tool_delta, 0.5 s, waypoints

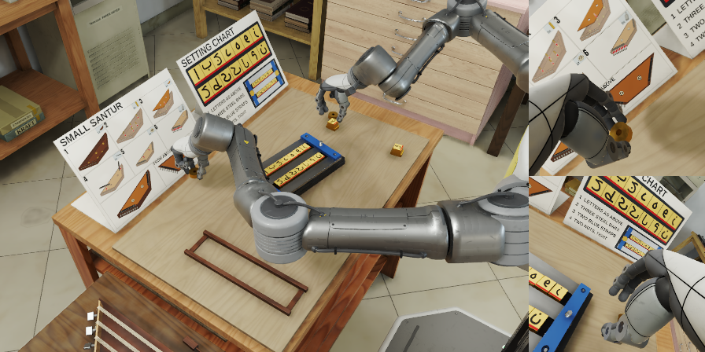R 189 880 1162, 0 100 0, -68 0 73, 40, tips 14 23 134, 26 79 136, 7 79 135, -11 43 71. L -191 934 980, 0 100 0, 74 0 -67, 23, tips 15 -30 134, 26 -70 135, 7 -70 135, -11 -44 63. Base. Camera 1843, 0 70 72, 100 0 0

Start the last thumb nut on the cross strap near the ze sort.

R500500500500500500501t500500500i500500500m500500500r500500500 L569586483499500457485t501479493i498511496m499510496r500497497 B500500500
